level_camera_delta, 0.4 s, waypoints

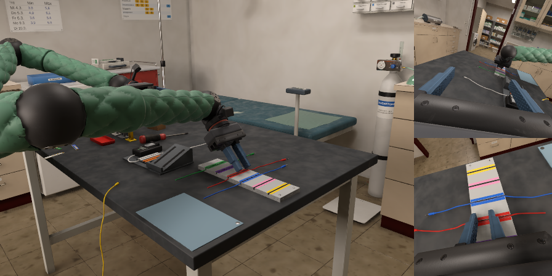R 86 361 905, 46 72 -52, -75 0 -66, 23. L -193 220 1313, 82 7 -57, -56 -5 -82, 110. Camera 391, -1 29 96, 100 3 0

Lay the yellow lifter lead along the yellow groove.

R416477590494494495500 L499499500500500500500
